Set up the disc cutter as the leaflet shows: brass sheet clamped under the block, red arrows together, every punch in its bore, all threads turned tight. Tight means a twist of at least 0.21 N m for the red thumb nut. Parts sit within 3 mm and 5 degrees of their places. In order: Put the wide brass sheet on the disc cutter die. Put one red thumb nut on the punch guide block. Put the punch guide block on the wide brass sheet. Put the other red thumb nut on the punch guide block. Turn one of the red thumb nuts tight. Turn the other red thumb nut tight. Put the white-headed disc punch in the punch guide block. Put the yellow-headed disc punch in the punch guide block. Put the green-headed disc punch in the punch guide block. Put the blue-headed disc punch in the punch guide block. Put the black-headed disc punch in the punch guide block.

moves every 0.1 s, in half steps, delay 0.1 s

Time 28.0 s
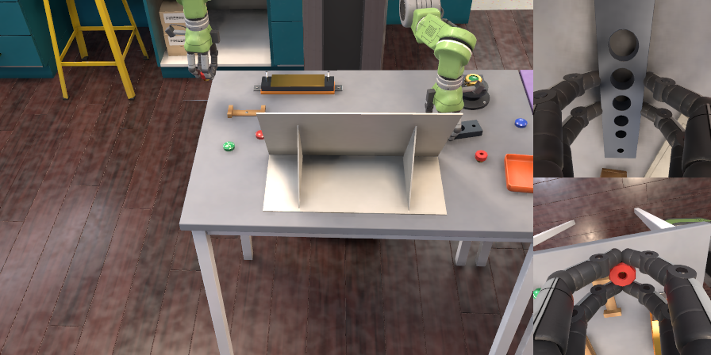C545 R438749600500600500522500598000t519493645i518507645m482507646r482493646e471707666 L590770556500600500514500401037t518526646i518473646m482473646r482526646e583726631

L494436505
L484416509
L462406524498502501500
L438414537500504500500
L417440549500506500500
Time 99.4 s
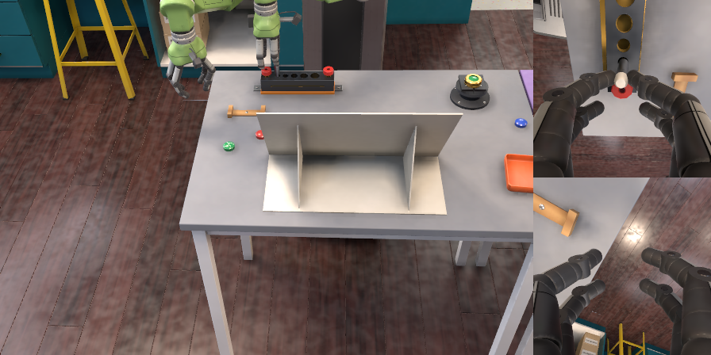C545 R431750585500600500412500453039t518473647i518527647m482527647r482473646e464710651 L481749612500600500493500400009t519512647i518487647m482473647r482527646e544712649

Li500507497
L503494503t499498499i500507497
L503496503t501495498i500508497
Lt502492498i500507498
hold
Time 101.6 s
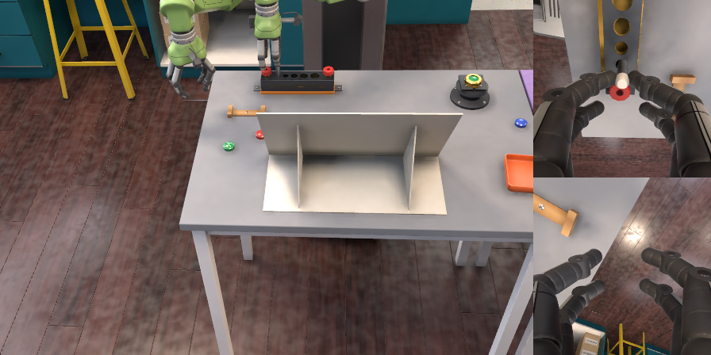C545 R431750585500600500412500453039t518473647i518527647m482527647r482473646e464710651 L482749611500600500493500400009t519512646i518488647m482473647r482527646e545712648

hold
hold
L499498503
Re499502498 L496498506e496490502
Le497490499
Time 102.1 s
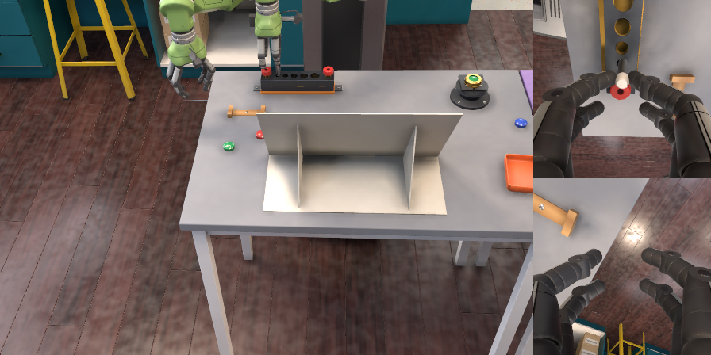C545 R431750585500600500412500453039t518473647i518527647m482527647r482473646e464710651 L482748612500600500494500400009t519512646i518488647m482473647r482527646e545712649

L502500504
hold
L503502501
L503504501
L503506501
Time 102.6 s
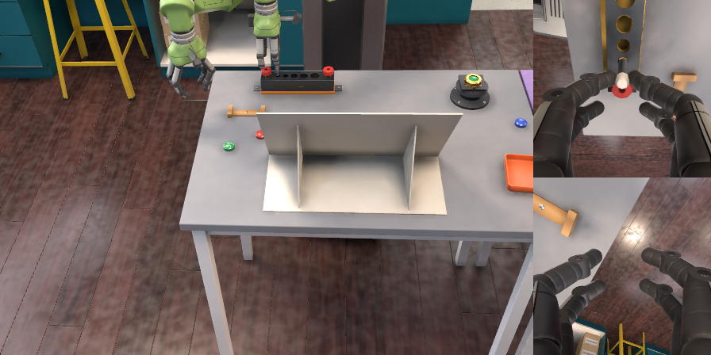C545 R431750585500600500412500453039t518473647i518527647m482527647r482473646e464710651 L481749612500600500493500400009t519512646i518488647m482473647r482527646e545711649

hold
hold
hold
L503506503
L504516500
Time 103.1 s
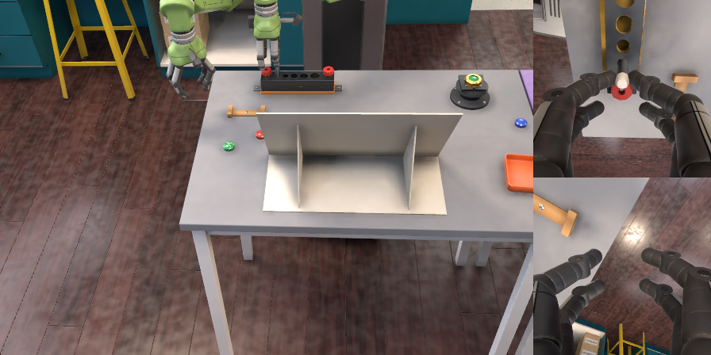C545 R431750585500600500412500453039t518473647i518527647m482527647r482473646e464710651 L482750612500600500493500400009t519512646i518488647m482473647r482527646e545712649

L504518500
L503514501
hold
hold
L503498501
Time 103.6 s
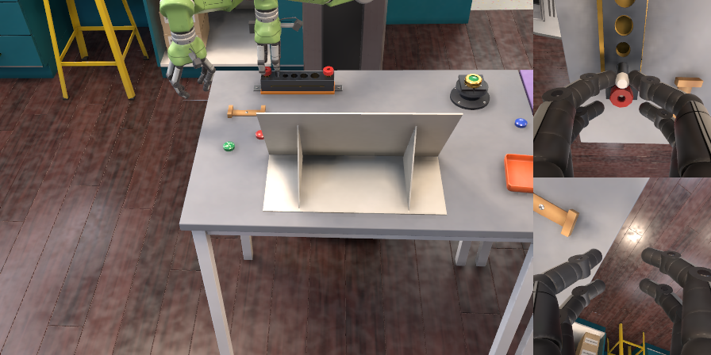C545 R431750585500600500412500453039t518473647i518527647m482527647r482473646e464710651 L482753612500600500493500400009t519512646i518488647m482473647r482527646e545714649

Le500482500
hold
hold
Lt499499500i500501500
L503496501t499500500
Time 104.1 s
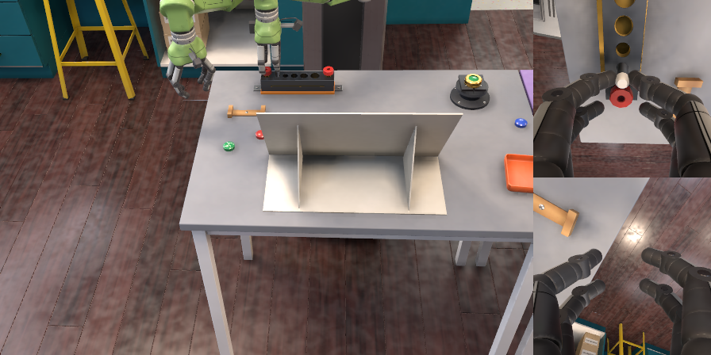C545 R431750585500600500412500453039t518473647i518527647m482527647r482473646e464710651 L482753612500600500493500400009t519512647i518487647m482473647r482527646e546713649

Lt500500499i500500499m500499500r500501500e497488499
L503494501t501501499i500499499m500498500r500502500
L503482503t501502500i500498500m500497500r500503500
L503468501t500502500i500498500m500497500r500503500
L505464496t500507500i500493500m500494500r500506500
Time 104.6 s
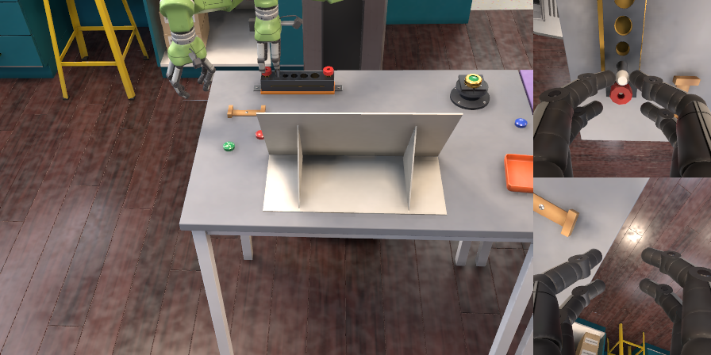C545 R431750585500600500412500453039t518473647i518527647m482527647r482473646e464710651 L482751612500600500494500400013t519515646i518485647m482470647r482530646e546712649

L509470487t499512500i500488500m500494500r500506500
L518480463m500497500r500503500
L529488438m500501500r500499500
L537492417m500503500
L541496407m500504500r500496500
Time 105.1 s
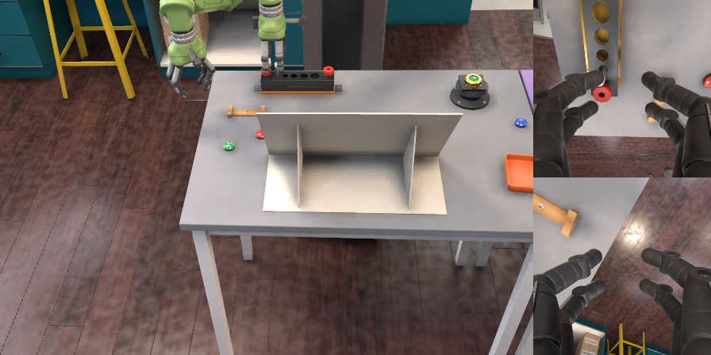C545 R431750585500600500412500453039t518473647i518527647m482527647r482473646e464710651 L487745600500600500493500400037t518527646i518473647m482467647r482533646e546706644

L544498403m500505500r500496500
L544498403m500505500r500495500
L544498403r500496500
L544498403
L545500405
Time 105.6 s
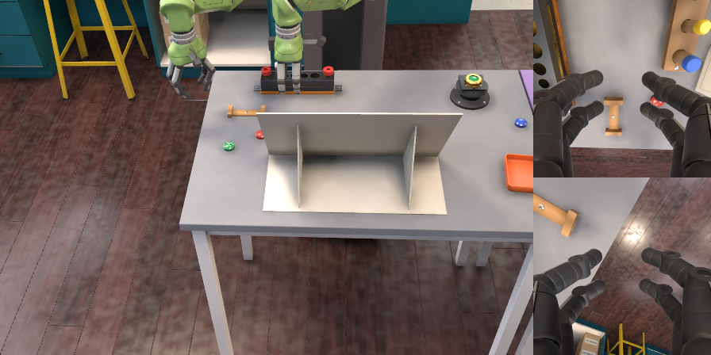C545 R431750585500600500412500453039t518473647i518527647m482527647r482473646e464710651 L497745574500600501493501400038t518527646i518473647m482472647r482528646e546703630

L542506408
L538522419
L530534436
L519542465
L508544488
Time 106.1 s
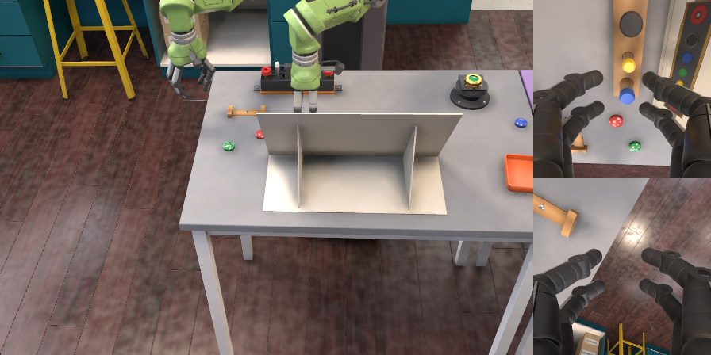C545 R431750585500600500412500453039t518473647i518527647m482527647r482473646e464710651 L506752555500600501493501400038t518527646i518473647m482473647r482527646e547702619

Re498502496 L503542501e502512504
L502536504
L502522504
hold
hold
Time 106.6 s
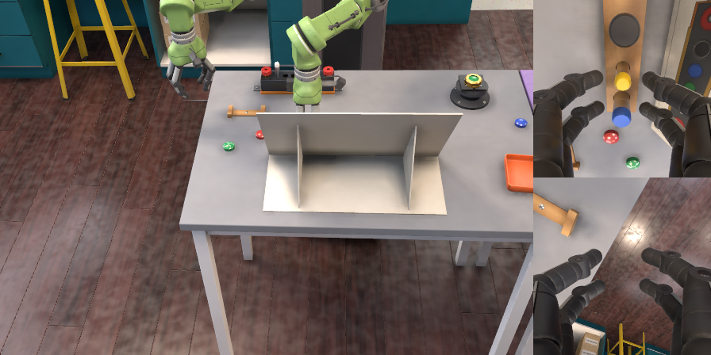C545 R431750585500600500412500453039t518473647i518527647m482527647r482473646e464711651 L506759555500600500493500400038t518527646i518473647m482473647r482527646e548704620

hold
Lt500492500i500509500
Lt500486500i500510500
Li500511500
Li500508500
hold
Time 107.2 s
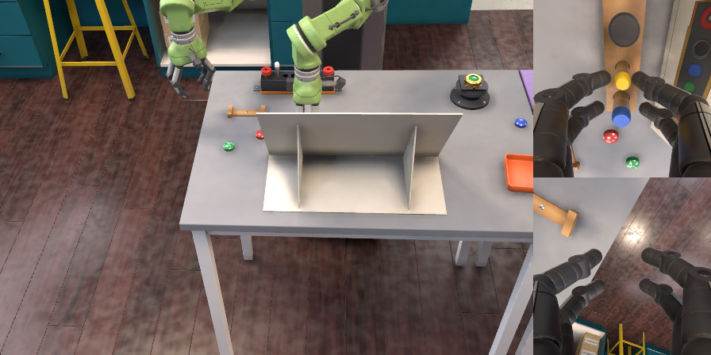C545 R431750585500600500412500453039t518473647i518527647m482527647r482473646e464711651 L506759555500600500493500400015t518514646i518483647m482473647r482527646e548704620

Li500505499
Lt500497500i500506498
Lt500496500i500508497
Lt500494499i500509497
Lt500494498i500510496
Lt500493497
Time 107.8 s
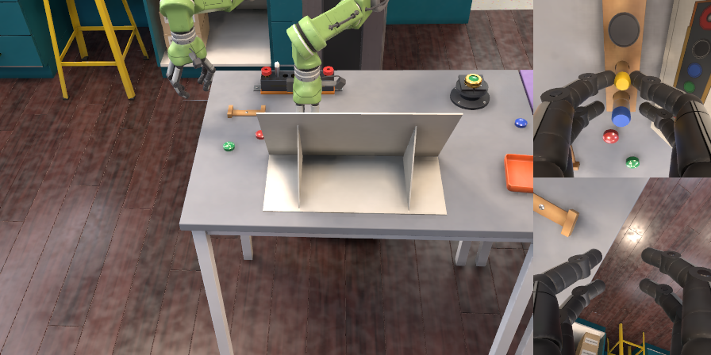C545 R431750585500600500412500453039t518473647i518527647m482527647r482473646e464711651 L506759555500600500493500400011t518513647i518486647m482473647r482527646e548704620

hold
L503496501e497508493
L503480501
L501460502
L500444504
L498442514
L486442537
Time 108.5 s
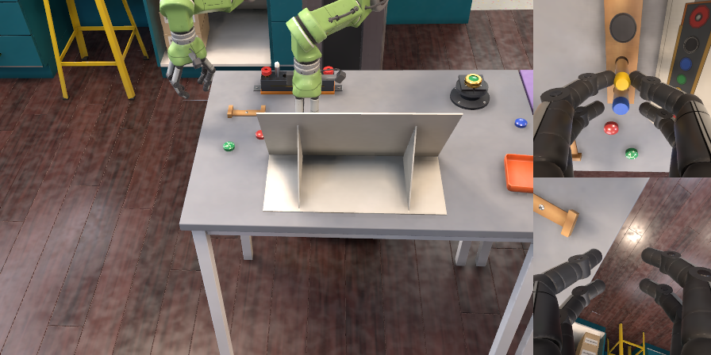C545 R431750585500600500412500453039t518473647i518527647m482527647r482473646e464711651 L506753555500600500494500400011t518513647i518486647m482473647r482527646e548703620

L475450562
L464468585
L459486598
L457498603
L458502601
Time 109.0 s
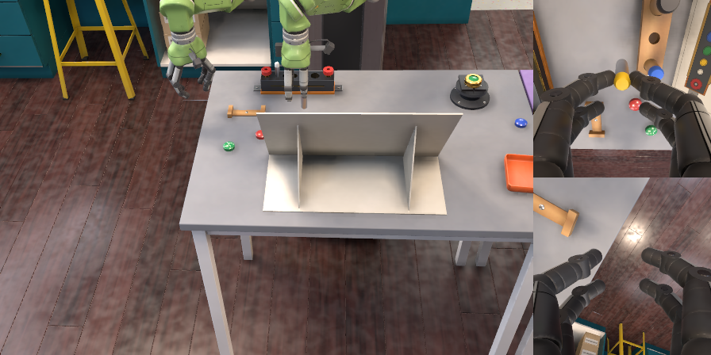C545 R431750585500600500412500453039t518473647i518527647m482527647r482473646e464711651 L497743574500600499493499400011t518513647i518486647m482473647r482527646e546703632

L463504596
L467506592
L473506585
L479508580
L489510573
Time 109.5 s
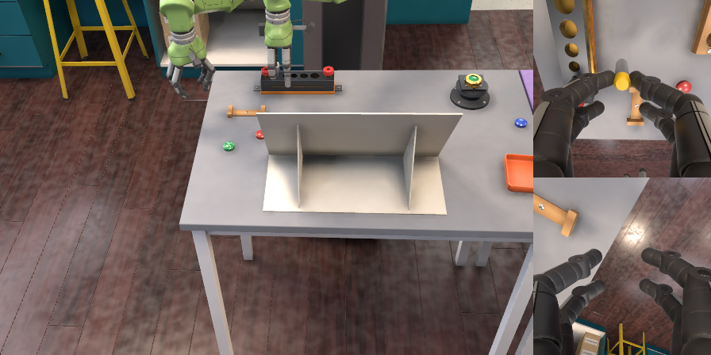C545 R431750585500600500412500453039t518473647i518527647m482527647r482473646e464711651 L488744597500600499494499400011t518513647i518486647m482473647r482527646e546707644

L497512565
L503514554
L505512544
L504506527
L503500512
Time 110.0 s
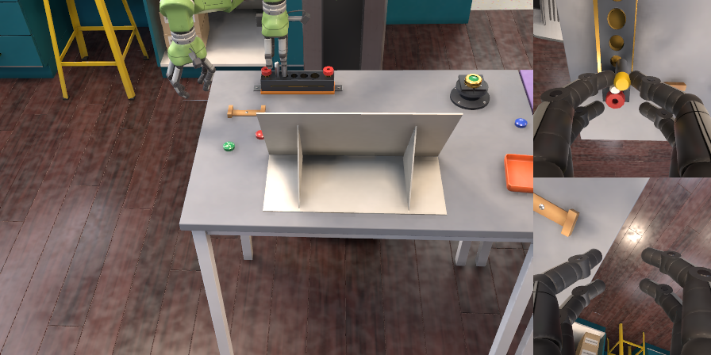C545 R431750585500600500412500453039t518473647i518527647m482527647r482473646e464711651 L487747611500600500493500400011t518513647i518486647m482473647r482527646e549710650

Le503468503
hold
hold
hold
L504500500
L504502498
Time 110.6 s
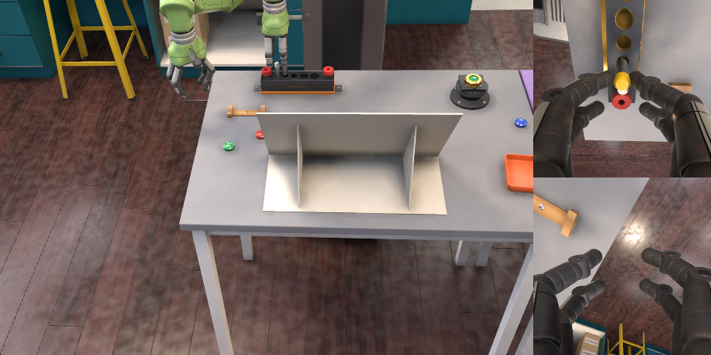C545 R431750585500600500412500453039t518473647i518527647m482527647r482473646e464711651 L487748612500600500493500400011t518513647i518486647m482473647r482527646e549710650

L504504498
Re499502498 Le500492500
L503504501
L503506503
hold
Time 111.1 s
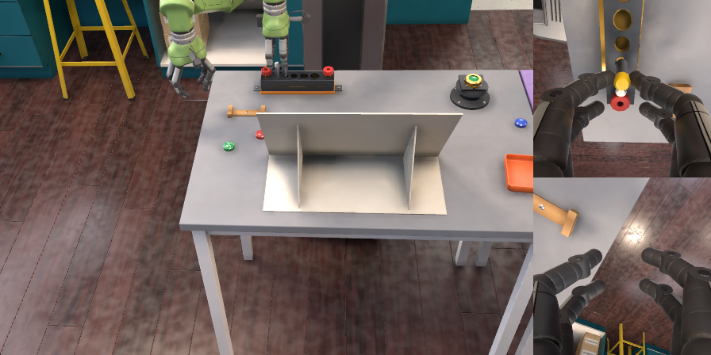C545 R431750585500600500412500453039t518473647i518527647m482527647r482473646e464711651 L487749611500600500494500400011t518513647i518486647m482473647r482527646e550710650

L501500502
hold
hold
L503506503
L503516503
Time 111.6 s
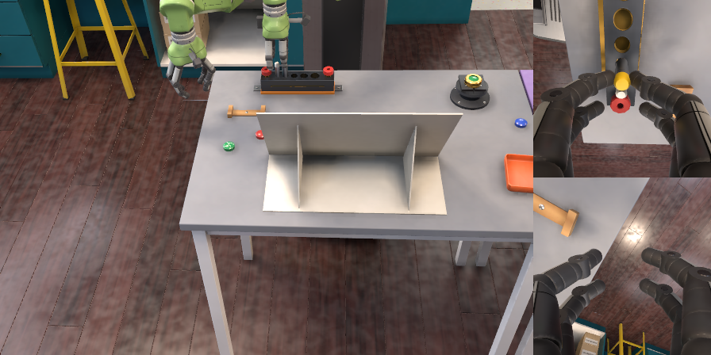C545 R431750585500600500412500453039t518473647i518527647m482527647r482473646e464711651 L487750611500600500493500400011t518513647i518486647m482473647r482527646e550710650

L503518503
L503512501
L503506501
hold
hold
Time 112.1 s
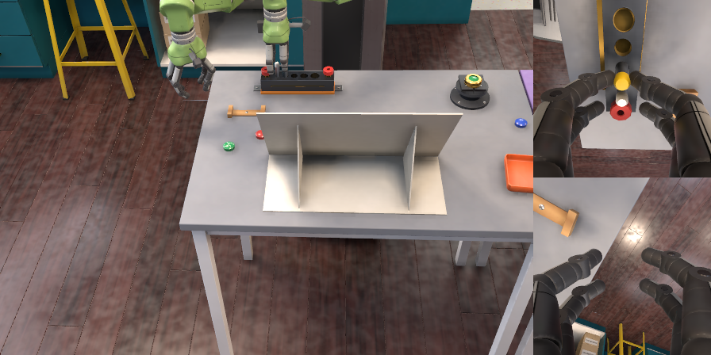C545 R431750585500600500412500453039t518473647i518527647m482527647r482473646e464711651 L487753611500600500493500400011t518513647i518486647m482473647r482527646e550713651

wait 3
L503500501
hold
hold
Lt500500499i500501500
L503498501t500500499
Lt500500501i500499500m500499500r500501500
L503494503t500501500m500498500r500502500
L503480503t500501500i500498500m500497500r500503500
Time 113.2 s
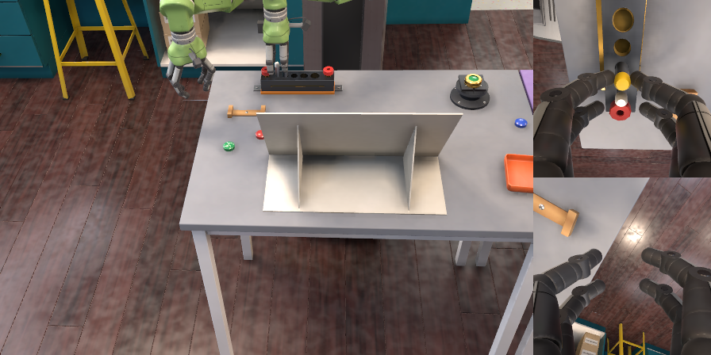C545 R431750585500600500412500453039t518473647i518527647m482527647r482473646e464711651 L487753611500600500493500400014t518515647i518484647m482472647r482528646e550713651

L503466501t500502500i500498500m500497500r500503500
L506464495t500507500i500493500m500494500r500506500
L516470486t500512499i500489499m500494500r500506500
L534480465i500491499m500497500r500504500
L554488445t500505500m500501500r500500501
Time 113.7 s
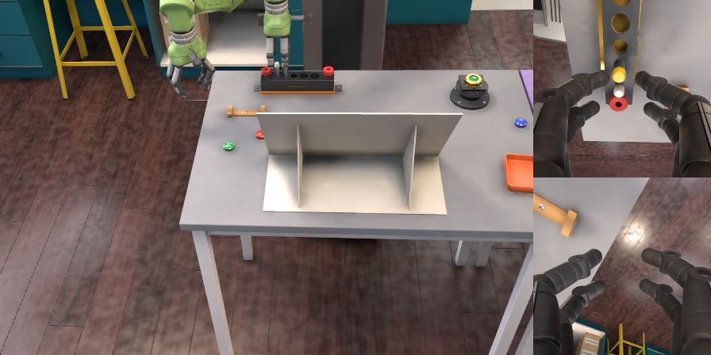C545 R431750585500600500412500453039t518473647i518527647m482527647r482473646e464711651 L489746609500600500493500400032t518524647i518476647m482466647r482534646e551708649

L568496427t500501500m500503500r500498500
L574498420m500504500r500496500
L577498419499500498500m500504500r500495500
L577498419m500505500r500495500
L576498417r500496500
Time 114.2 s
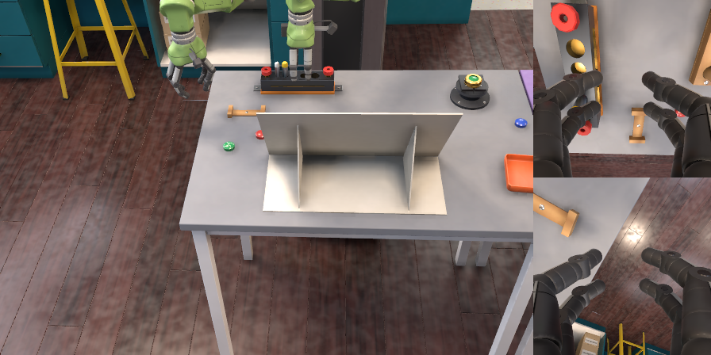C545 R431750585500600500412500453039t518473647i518527647m482527647r482473646e464711651 L507745590500600501493501400038t518527647i518473646m482470647r482531647e557706643

L575500418r500497500
L576498417
L576498417
L575500419
L573504423
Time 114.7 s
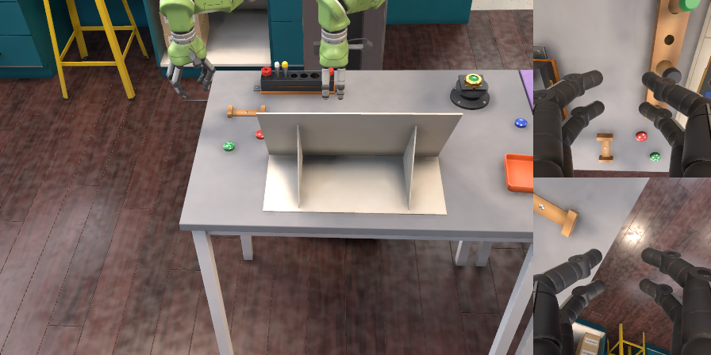C545 R431750585500600500412500453039t518473647i518527647m482527647r482473646e464711651 L524745570500600501493501400038t518527647i518473646m482473647r482527647e561704634

L567518430
L555532442
L533542465
L514546487
L504544500
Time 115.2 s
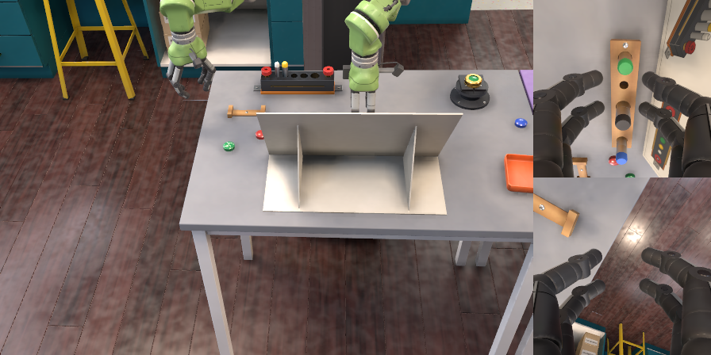C545 R431750585500600500412500453039t518473647i518527647m482527647r482473646e464711651 L539753553500600501493501400038t518527647i518473646m482473647r482527647e565706624

L502538504
L500524504
hold
hold
hold
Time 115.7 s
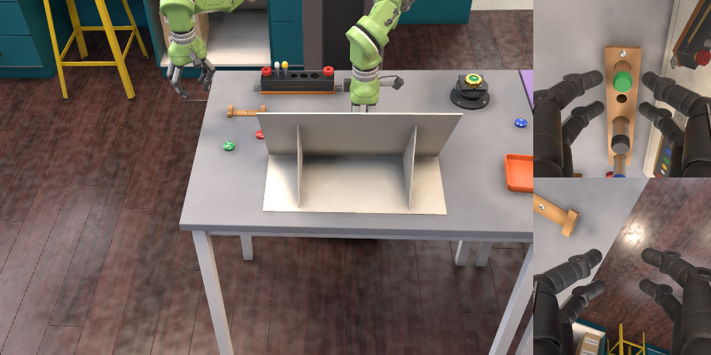C545 R431750585500600500412500453039t518473647i518527647m482527647r482473646e464711651 L540759553500600500493500400038t518527647i518473646m482473647r482527647e565709625

hold
L501498502
hold
L501498502
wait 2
L501498502t500488500i500510501
hold
Li500511500
hold
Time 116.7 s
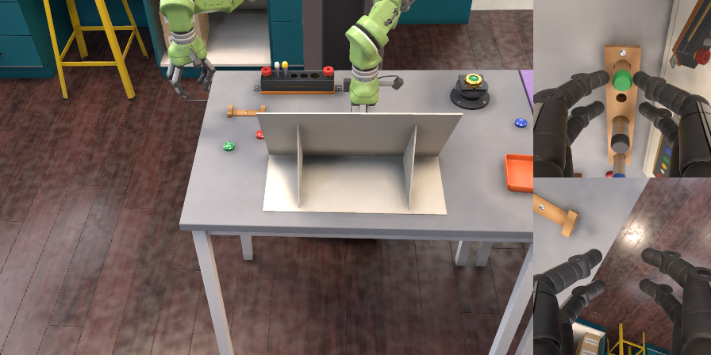C545 R431750585500600500412500453039t518473647i518527647m482527647r482473646e464711651 L539759553500600500493500400018t518516647i518482647m482473647r482527647e565709625

hold
Lt500497500i500504499
Lt500496500i500506499
Lt500495499i500507498
Lt500494498i500508497
Lt500494497i500509496
Lt500493497i500510495
hold
L501494502
L501478502
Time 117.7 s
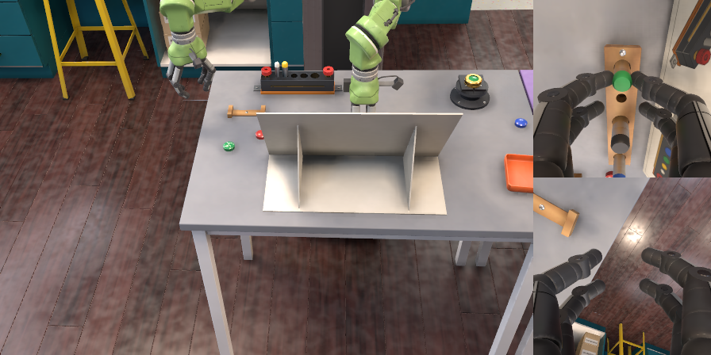C545 R431750585500600500412500453039t518473647i518527647m482527647r482473646e464711651 L539759553500600500493500400014t518515647i518484646m482473647r482527647e565709625

L502458504
L498442505
L491436513
L468440532
L447454553
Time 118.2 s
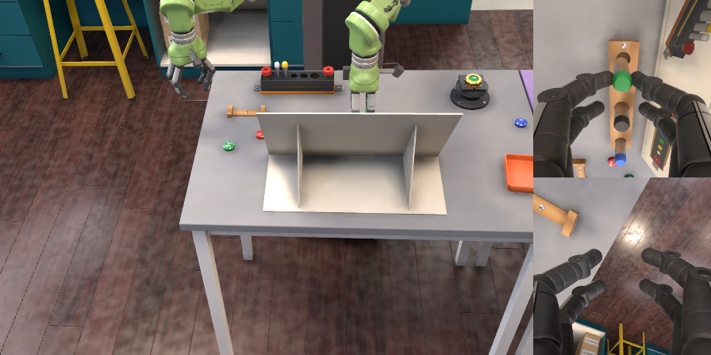C545 R431750585500600500412500453039t518473647i518527647m482527647r482473646e464711651 L538747555500600500494500400014t518515647i518484646m482473647r482527647e564703626

L430472569
L421488578
L416498582e476498539
L416500582e475498538
Re499500498 L418502581e476500533
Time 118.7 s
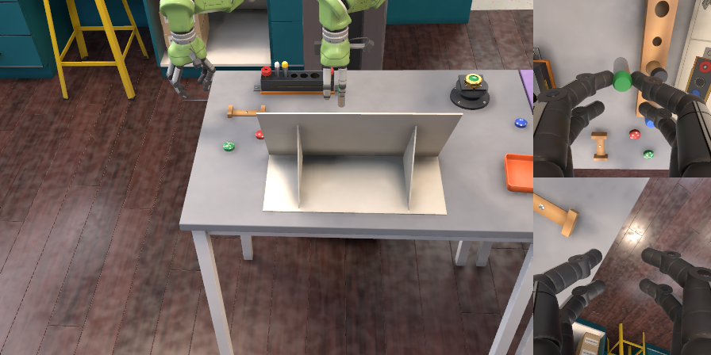C545 R431750585500600500412500453039t518473647i518527647m482527647r482473646e464711651 L521743570500600499494499400014t518515647i518484646m482473647r482527647e559703634

L421504582
L426502580
L432502577
L442504575
L454506574
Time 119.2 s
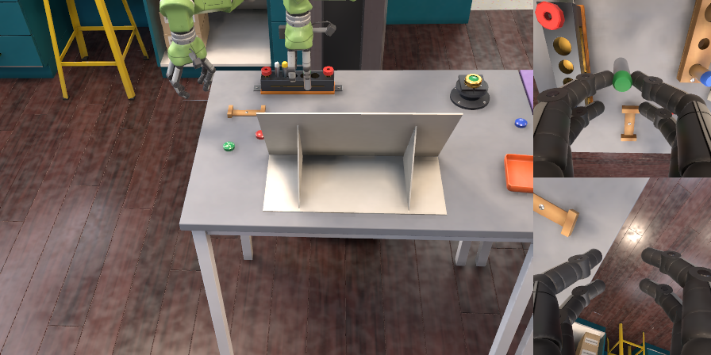C545 R431750585500600500412500453039t518473647i518527647m482527647r482473646e464711651 L499744593501600499494500400014t518515647i518484646m482473647r482527647e552704644

L471508571
L486512566
L497512556
L504512547
L504506529
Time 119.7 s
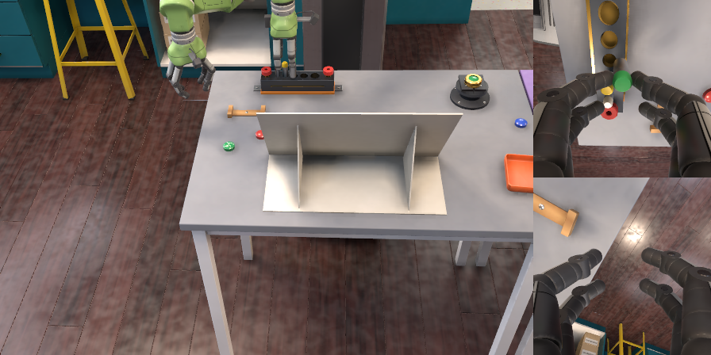C545 R431750585500600500412500453039t518473647i518527647m482527647r482473646e464711651 L493747608500600500494500400014t518515647i518484646m482473647r482527647e553708650

hold
hold
hold
hold
hold
